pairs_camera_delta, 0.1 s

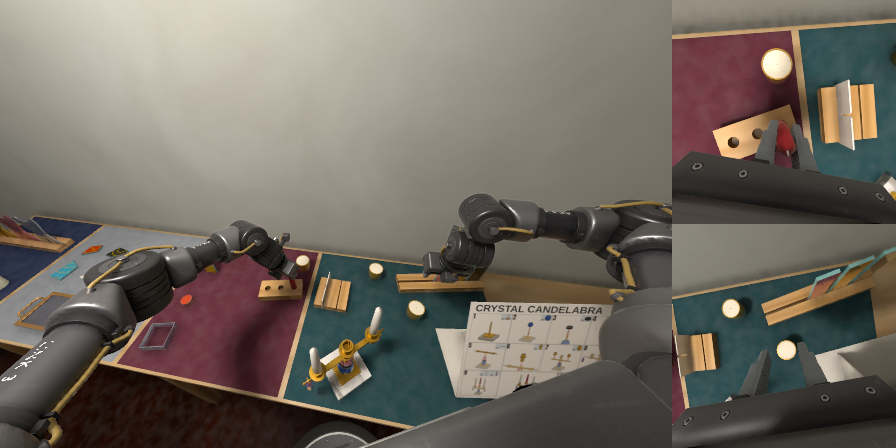R 294 149 670, 3 46 89, 100 7 -7, 38. L -163 178 809, 16 48 86, 88 33 -35, 18. Base. Camera 1618, 0 -73 -68

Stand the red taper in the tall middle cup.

R: position x=+0 y=+0 z=+0 | L: position x=+6 y=-19 z=-27 rotation rx=-0.1 ry=+0.8 rz=+0.7 grip=-6 | base forward=+0 left=+0 turn_left=+0.0
